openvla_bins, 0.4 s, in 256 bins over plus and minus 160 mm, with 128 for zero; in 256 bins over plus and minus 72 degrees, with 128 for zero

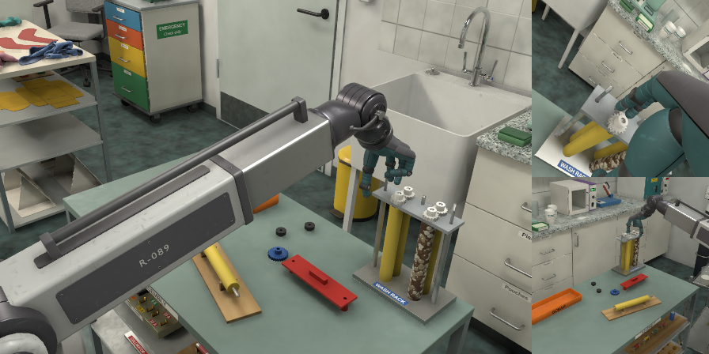R 234 14 1086, -1 87 48, 76 -30 57, 72, tips 15 4 122, 23 91 123, 7 91 122, -9 31 79, -19 32 71. Base. Camera 818, 2 -87 -49

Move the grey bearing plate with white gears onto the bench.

185 140 137 128 127 129 196 128 128 128 128 128 128 128 128 128 128 128 128 128 128 128 128 128 128
